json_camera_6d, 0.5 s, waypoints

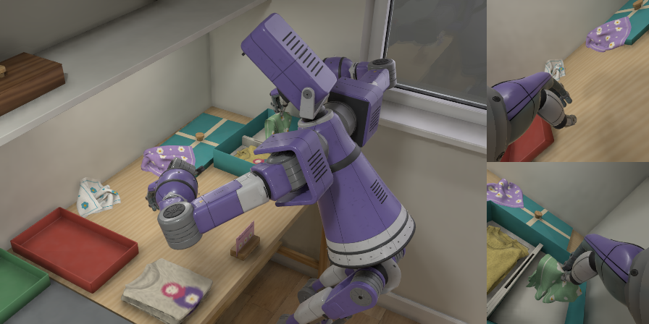R 139 -198 2348, -3 82 57, -82 -34 45, 0, tips 14 35 125, 21 48 125, 6 50 127, -13 47 122. L -251 145 1897, 0 83 55, 74 37 -56, 26, tips 15 -26 124, 21 -68 125, 4 -67 125, -13 -68 122. Base. Camera 1281, 0 -83 -55
{"right": {"position": [0.139, -0.198, 2.348], "rotation": [-0.565, 0.456, -0.688, -0.825, -0.338, 0.453], "gripper": 0.000, "thumb": [0.014, 0.035, 0.125], "index": [0.021, 0.048, 0.125], "middle": [0.006, 0.050, 0.127], "ring": [-0.013, 0.047, 0.122]}, "left": {"position": [-0.251, 0.145, 1.897], "rotation": [0.670, -0.411, 0.619, 0.743, 0.373, -0.556], "gripper": 0.026, "thumb": [0.015, -0.026, 0.124], "index": [0.021, -0.068, 0.125], "middle": [0.004, -0.067, 0.125], "ring": [-0.013, -0.068, 0.122]}, "base": [0.000, 0.000, 0.000]}

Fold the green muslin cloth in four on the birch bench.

{"right": {"position": [0.128, -0.249, 2.267], "rotation": [-0.515, 0.474, -0.714, -0.854, -0.360, 0.376], "gripper": 0.000, "thumb": [0.019, 0.072, 0.108], "index": [0.019, 0.029, 0.116], "middle": [0.005, 0.037, 0.120], "ring": [-0.013, 0.048, 0.121]}, "left": {"position": [-0.251, 0.145, 1.897], "rotation": [0.670, -0.410, 0.619, 0.743, 0.373, -0.556], "gripper": 0.027, "thumb": [0.014, -0.026, 0.124], "index": [0.021, -0.068, 0.125], "middle": [0.004, -0.068, 0.125], "ring": [-0.013, -0.068, 0.122]}, "base": [0.000, 0.000, 0.000]}
